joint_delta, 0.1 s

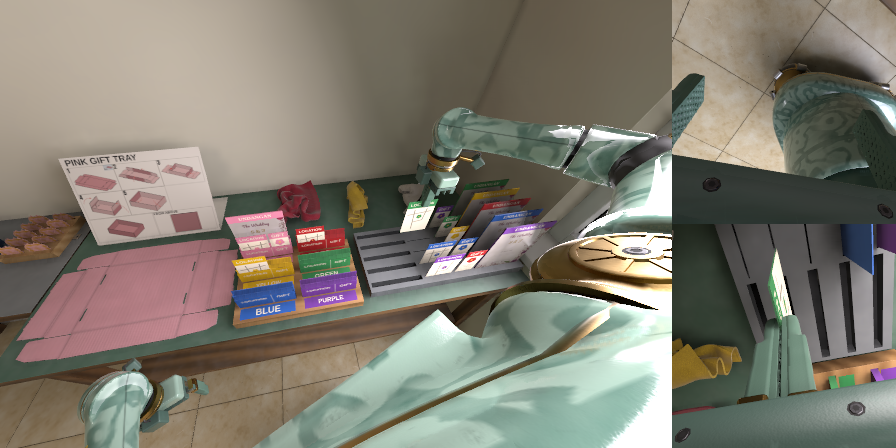R joints 54 85 -59 101 115 -98 -23, 378 -505 1006, 0 0 -100, -93 37 0, 0. L joints 1 5 -1 95 41 -111 38, 346 264 736, 0 0 -100, 0 -100 0, 110. Torso joints 399. Base. Head -32 48. Camera 112 -42 1434, 57 -35 -74, -53 -85 0

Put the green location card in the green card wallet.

R532452513556521418632500 B500500500
